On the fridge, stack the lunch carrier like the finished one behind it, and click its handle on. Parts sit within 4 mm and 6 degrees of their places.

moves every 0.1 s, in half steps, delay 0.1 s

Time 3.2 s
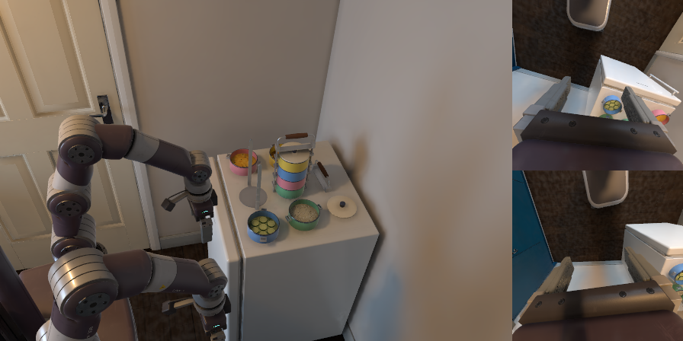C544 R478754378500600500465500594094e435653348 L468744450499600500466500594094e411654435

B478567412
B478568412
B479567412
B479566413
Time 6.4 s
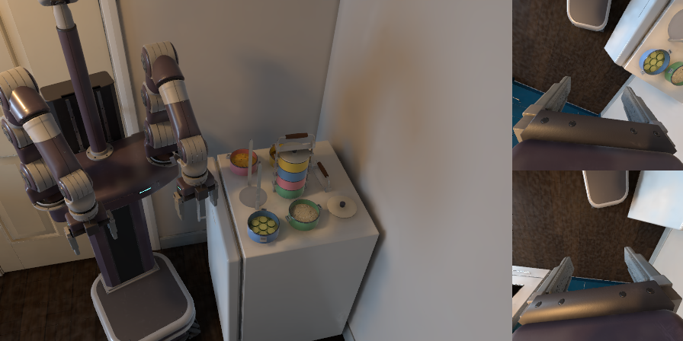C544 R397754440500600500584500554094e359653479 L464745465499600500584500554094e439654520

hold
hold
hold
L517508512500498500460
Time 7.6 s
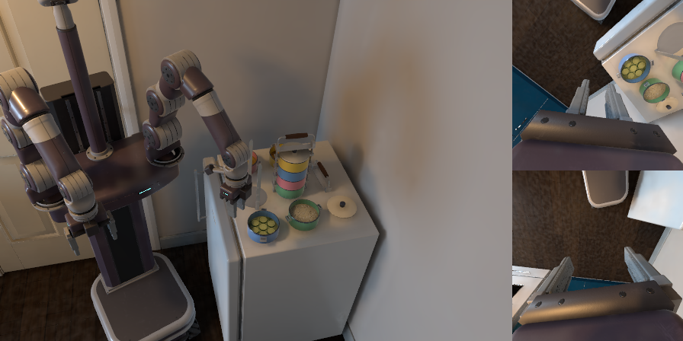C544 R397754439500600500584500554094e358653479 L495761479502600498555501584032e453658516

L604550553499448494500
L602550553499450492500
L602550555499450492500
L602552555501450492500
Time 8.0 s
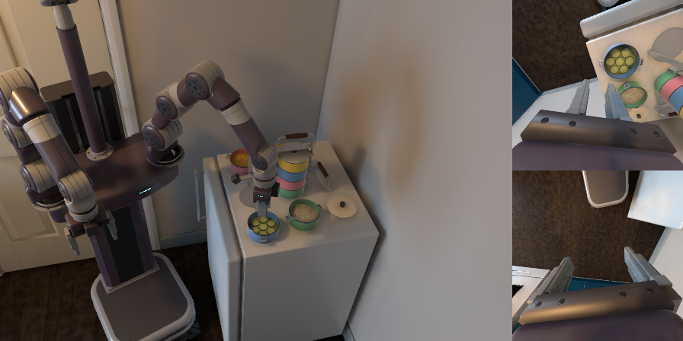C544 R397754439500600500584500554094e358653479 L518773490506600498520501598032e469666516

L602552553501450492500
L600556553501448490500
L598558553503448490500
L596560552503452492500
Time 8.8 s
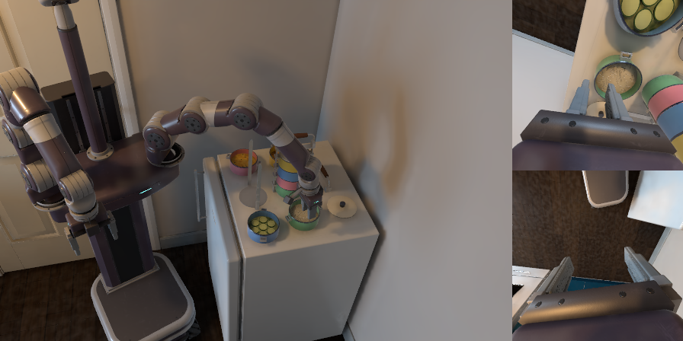C544 R397754440500600500584500554094e358653479 L557798510511599506458499591032e498695520

L513532510502498496500
L502516502
hold
L498498500
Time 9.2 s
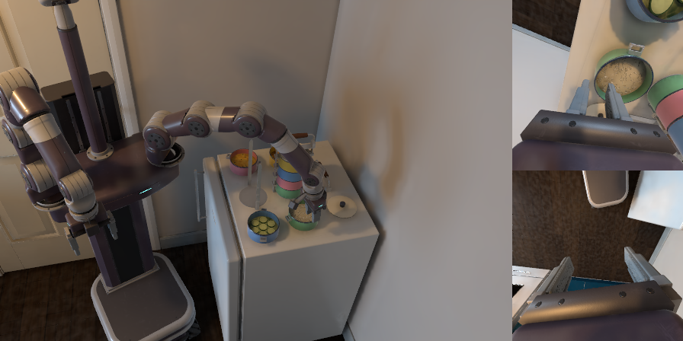C544 R397754440500600500584500554094e358653479 L561804512513599507456499590032e501702521

hold
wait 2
L496496500
L496494501
hold
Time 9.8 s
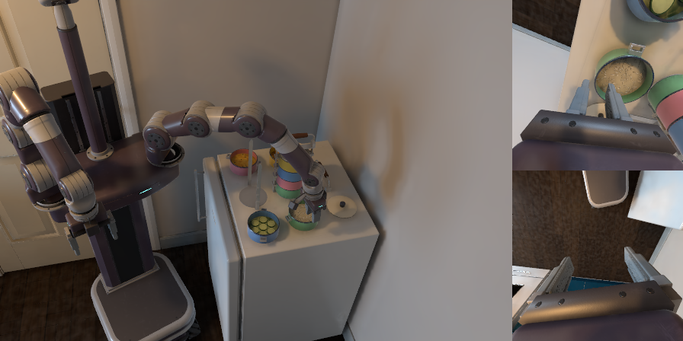C544 R397754440500600500584500554094e358653479 L561804512513599508456499590032e501702521

hold
hold
L499518494498500498500
L497536490
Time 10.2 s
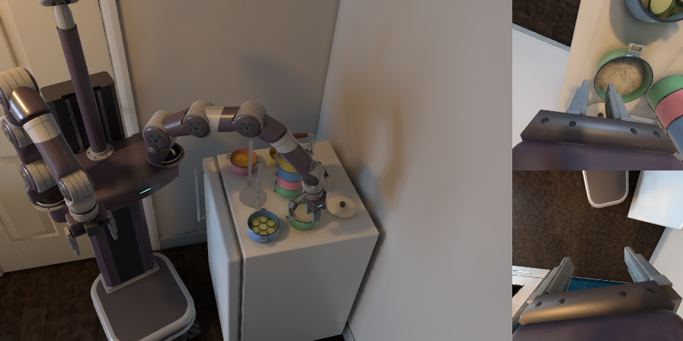C544 R397754440500600500584500554094e358653479 L561804512513599507456499590032e501702521

L497542492498500498500
L498534498
L498518500
L496504501
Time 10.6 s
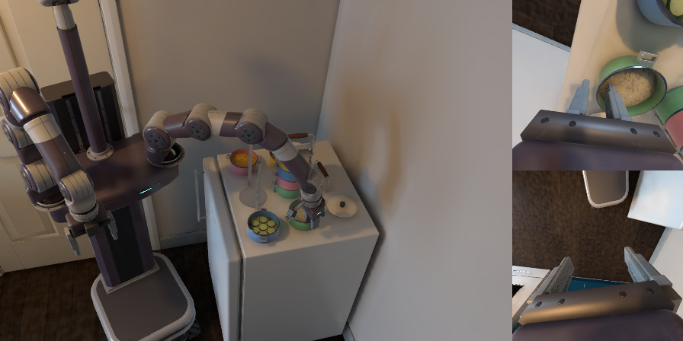C544 R397754439500600500584500554094e358653479 L561812510514599507456500590032e503708520

hold
L498496502500500500469
hold
L498498500
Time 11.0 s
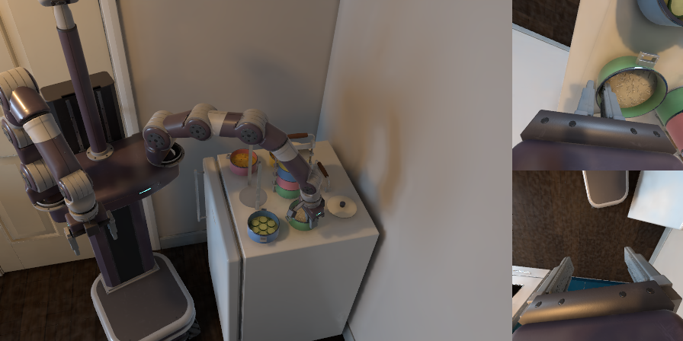C544 R397754440500600500584500554094e358653479 L561813510514599506456500590004e503708520

hold
hold
hold
L496474500
L494448501500504500500
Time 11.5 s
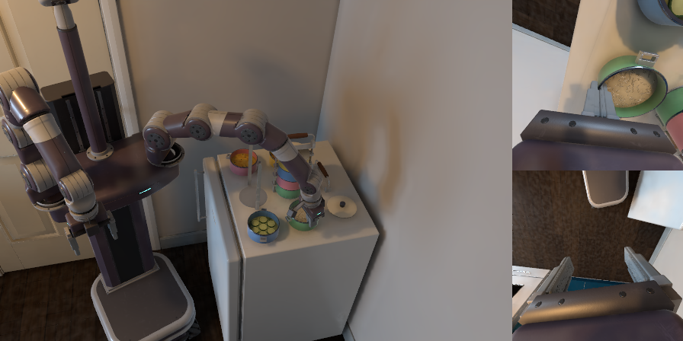C544 R397754440500600500584500554094e358653479 L561812510514599506456500590004e503709520

L488416501500514500500
L476394501500526500500
L464380500502538500500
L454380498502548500500
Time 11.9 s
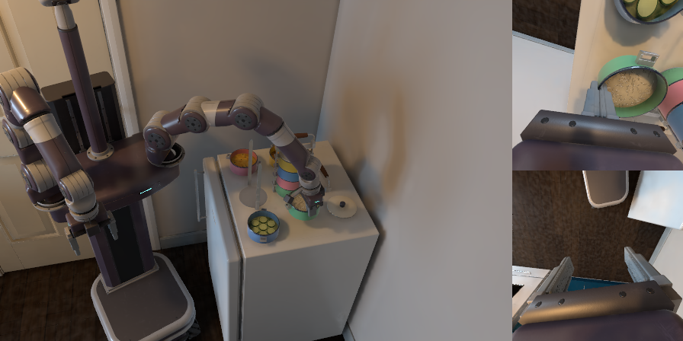C544 R397754440500600500584500554094e358653479 L558795510515599504469501595004e498695521

L446382499502554502500
L439390504502556502500
L430392509502556502500
L424398515502556502500
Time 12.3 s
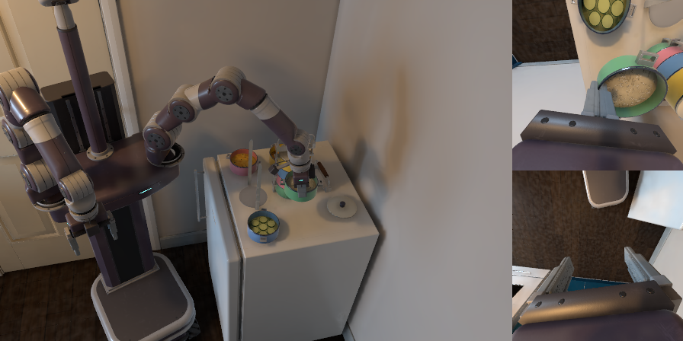C544 R397754440500600500584500554094e358653479 L546771510516599498508501600004e484675525

L419402520500556500500
L414408528500556500500
L409418535502556500500
L406428543502558500500
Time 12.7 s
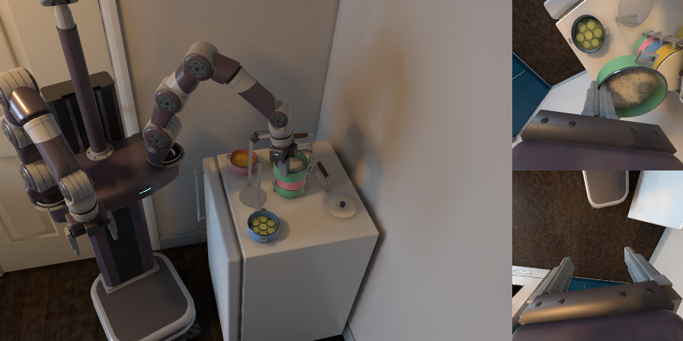C544 R397754440500600500584500554094e359653479 L531754514515599492542501591004e465660531

L407440553502560500500
L410454561504560500500
L413470570504560500500
L420486575504558500500
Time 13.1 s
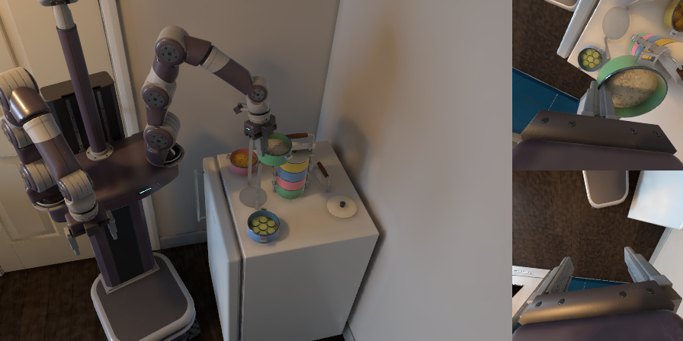C544 R397754440500600500584500554094e359653479 L510741527510599486580500560004e445653538

L430508576504552500500
L440526573504542502500
L456544561504530502500
L472554543502520500500
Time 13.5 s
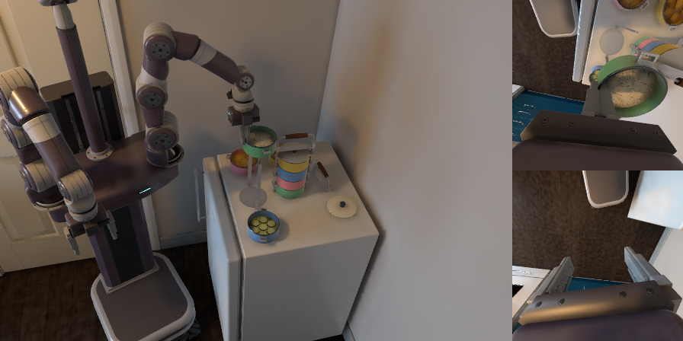C544 R397754440500600500584500554094e359653479 L496745542504599484596501529004e436652540

L485554524502510500500
L493544509
L498528502e521500507
L500514500e514500504
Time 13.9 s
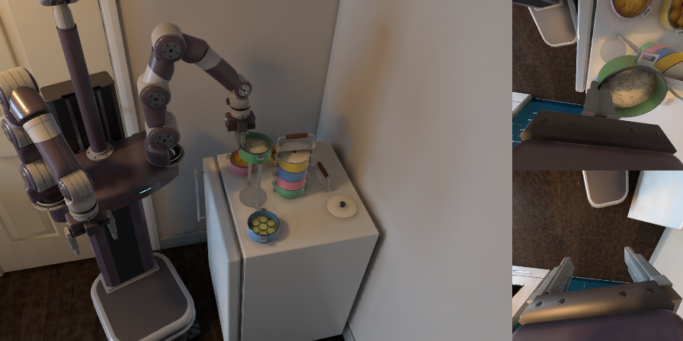C544 R397754440500600500584500554094e359653479 L494756547502599484597502523004e442653542

L498508500e508500503
L498506500e504502500
Le502500500
L498498500
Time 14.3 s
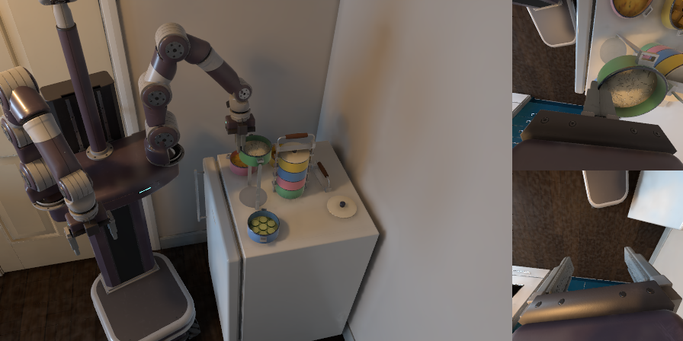C544 R397754440500600500584500554094e359653479 L494758547502599485597502523004e444653543

hold
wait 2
L498502500500502498500
L498508500
L498510500
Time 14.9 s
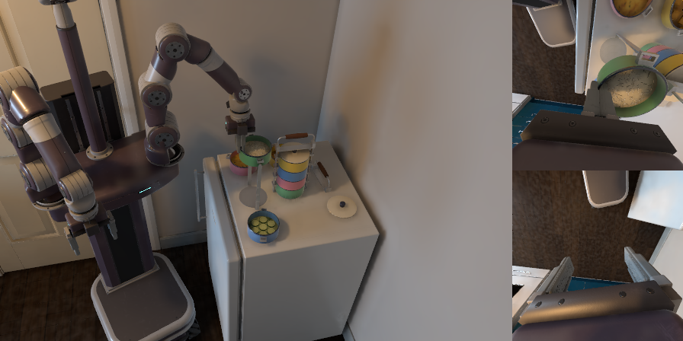C544 R397754440500600500584500554094e359653479 L494759547502599485597501522004e445653543

L500508500
L498510500
L498512500
L498508500
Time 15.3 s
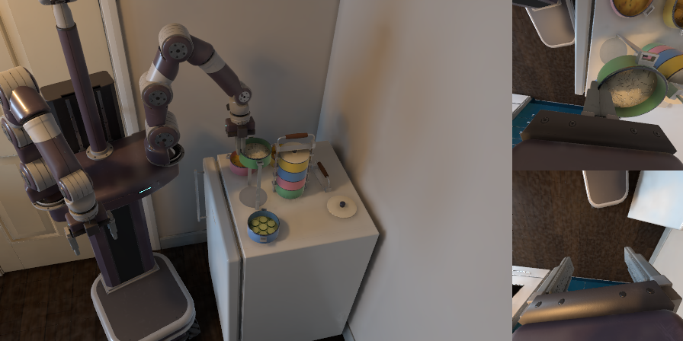C544 R397754440500600500584500554094e359653479 L494762547502599485598501522004e447654544

hold
hold
hold
L498520500
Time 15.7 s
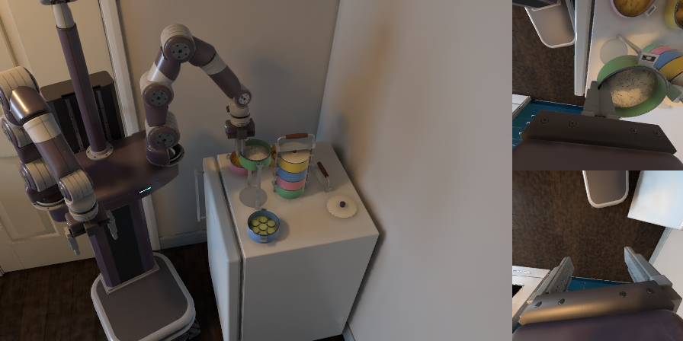C544 R397754440500600500584500554094e359653479 L494763547502599485598501522004e448654544

L498546500
L498566500
L500574500
Re500502500 L500578500e574538521
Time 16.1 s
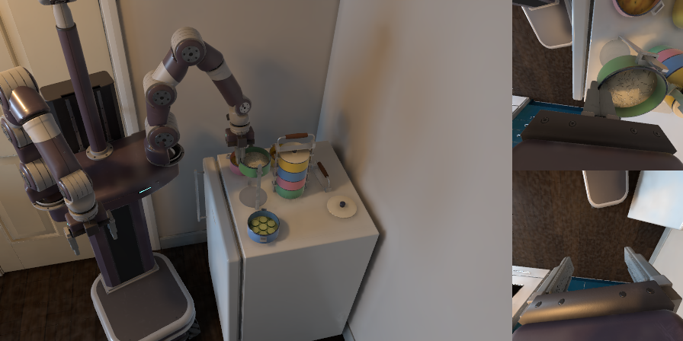C544 R397754440500600500584500554094e359653479 L494772547502599485598501522004e455658546

L498580500500500498500
L496580501
L496578501
L496578500
